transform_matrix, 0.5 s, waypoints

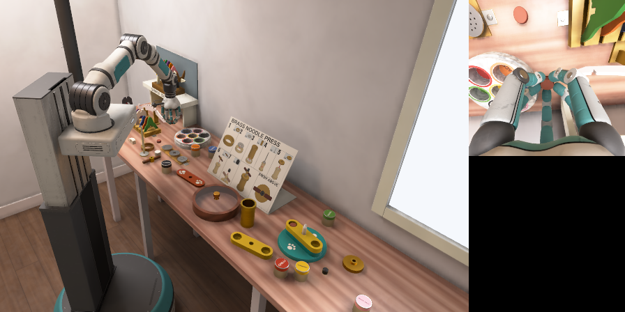R 234 640 89, 0 0 -100, 35 94 0, 22, tips 0 -18 147, 18 -6 147, 11 16 146, -11 15 147, -18 -6 146. Base. Camera 593 -1222 1004, 0 85 -52, 100 2 4
matrix: -0.938 0.346 -0.003 0.234 0.346 0.938 0.001 0.640 0.003 0.000 -1.000 0.089; gripper: 0.022; thumb: 0.000 -0.018 0.147; index: 0.018 -0.006 0.147; middle: 0.011 0.016 0.146; ring: -0.011 0.015 0.147; little: -0.018 -0.006 0.146
base: 0.000 0.000 0.000

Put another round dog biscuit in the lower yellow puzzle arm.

matrix: -0.934 0.357 0.018 0.238 0.358 0.932 0.050 0.615 0.001 0.053 -0.999 0.141; gripper: 0.018; thumb: 0.000 -0.016 0.146; index: 0.016 -0.005 0.146; middle: 0.010 0.015 0.146; ring: -0.009 0.013 0.146
